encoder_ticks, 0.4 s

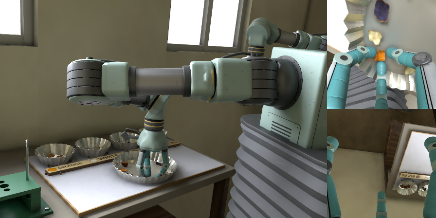R joints 103 23 -84 104 -117 121 132, 448 -64 259, 0 0 -100, 0 100 0, 142, tips 0 -82 147, 71 41 147, -71 41 147. L joints 74 79 -97 134 -134 93 30, 297 355 29, -4 0 -100, 100 -1 -4, 21, tips 0 18 146, 16 -9 146, -17 -9 147. Torso joints 347. Base. Camera -560 646 468, 91 -33 -24, -32 -94 9
3218,2307,1091,3230,716,3420,3545,142,0,-82,147,71,41,147,-71,41,147,2889,2941,945,3576,519,3101,2387,21,0,18,146,16,-9,146,-17,-9,147,347,0,0,2048

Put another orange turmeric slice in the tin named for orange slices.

3218,2307,1091,3230,716,3420,3545,142,0,-82,147,71,41,147,-71,41,147,2888,2941,944,3575,520,3100,2387,10,0,11,146,12,-7,147,-13,-7,146,346,0,0,2048
